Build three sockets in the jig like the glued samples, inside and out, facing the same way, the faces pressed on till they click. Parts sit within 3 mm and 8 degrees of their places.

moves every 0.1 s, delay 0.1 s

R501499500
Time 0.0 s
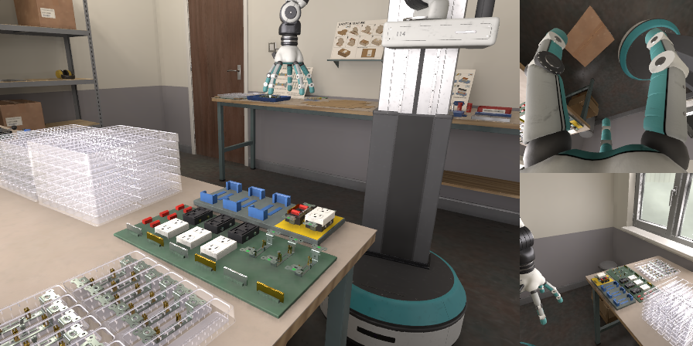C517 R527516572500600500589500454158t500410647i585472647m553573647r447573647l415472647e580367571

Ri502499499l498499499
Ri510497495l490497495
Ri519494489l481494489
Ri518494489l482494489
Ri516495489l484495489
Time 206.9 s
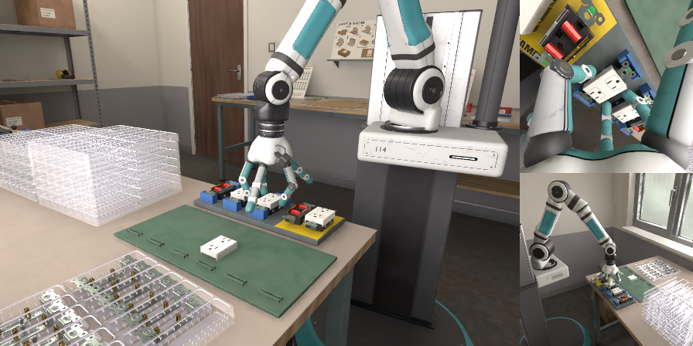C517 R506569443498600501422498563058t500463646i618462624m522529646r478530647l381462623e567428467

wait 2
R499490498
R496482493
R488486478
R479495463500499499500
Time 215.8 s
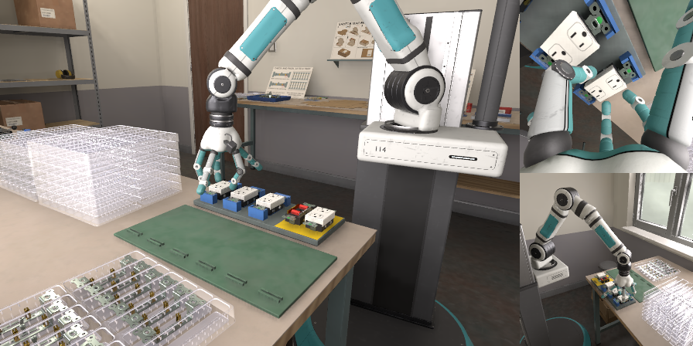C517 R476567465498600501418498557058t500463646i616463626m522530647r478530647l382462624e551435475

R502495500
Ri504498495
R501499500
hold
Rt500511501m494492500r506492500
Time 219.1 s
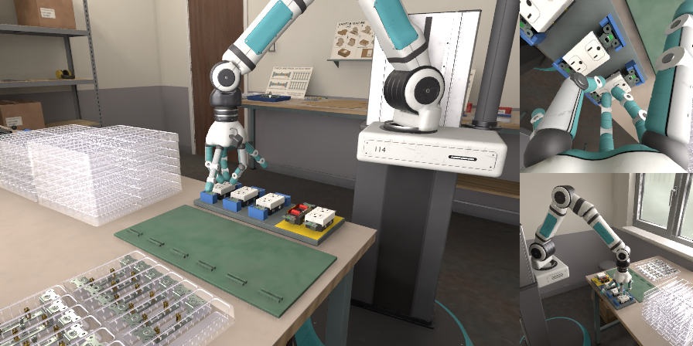C517 R482564461500600500418500558016t500484647i610464631m510513647r491513647l387463628e555433474

R525506482
R513510491
R504510497
R501510500
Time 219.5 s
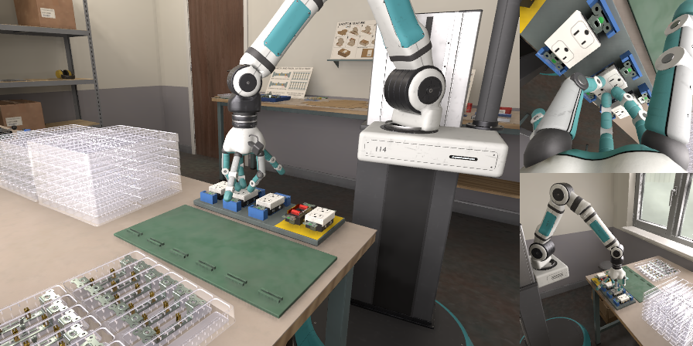C517 R491566454500600500418500557016t500484647i610464632m509513647r491513647l387463628e560431471

R501513500
Rm501500500
R501512501
hold
hold
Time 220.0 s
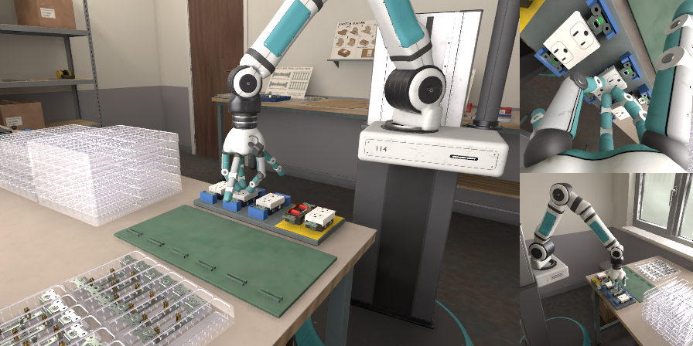C517 R491567454500600500418500558016t500484646i610464632m509513646r491513646l387463628e559431471

R501503501t500498501m502502501r499502501
R503494499t500497501
R515490490m502502501r498502501
R527489481t500499500m501501500r499501500
R533493476
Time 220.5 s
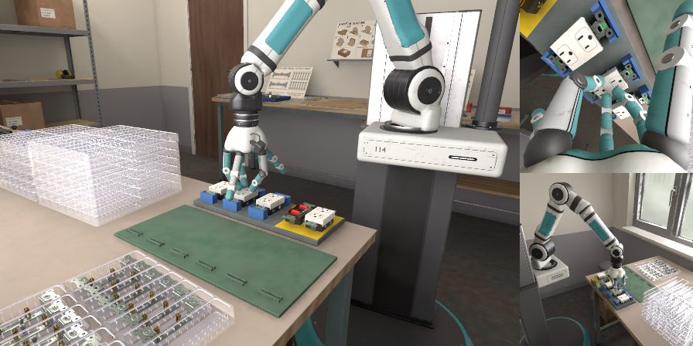C517 R494565452500600500418500557020t500482647i610464632m511515647r490514647l387463628e563429471

R532499477m500499500
R521505485
R510509493
R503510498
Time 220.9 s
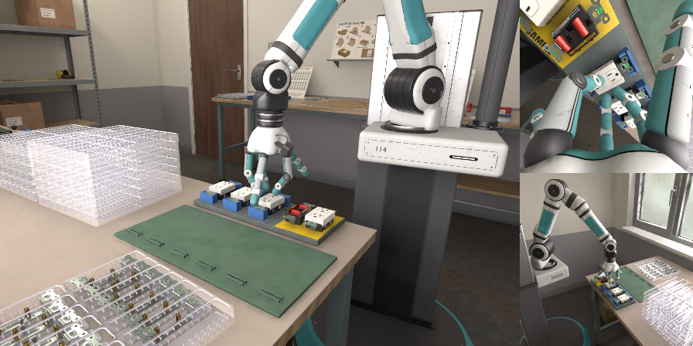C517 R507564443500600500418500557020t500482647i610464632m511514647r489515647l387463628e570427469

R501509500r500499500
R501510501
R501512501t500502499
R502512500m500501501r501500501
